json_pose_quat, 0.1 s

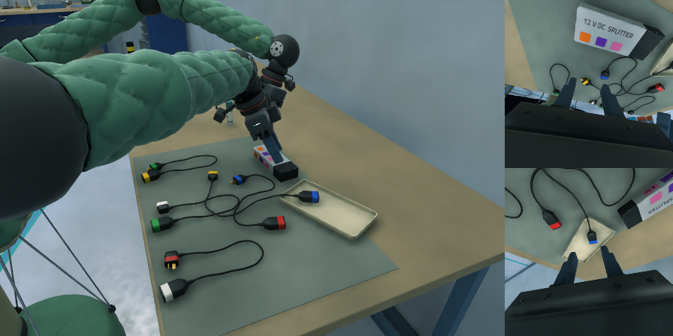R 800 -197 151, 41 -12 -91, 27 96 0, 44. L 798 1 136, -41 -10 -91, 24 -97 -1, 46. Camera 575 -846 532, 21 82 -53, 97 -25 -1
{"right": {"position": [0.800, -0.197, 0.151], "rotation": [0.216, 0.135, 0.967, -0.030], "gripper": 0.044}, "left": {"position": [0.798, 0.001, 0.136], "rotation": [0.024, 0.969, 0.117, -0.216], "gripper": 0.046}}

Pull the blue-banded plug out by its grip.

{"done": true}
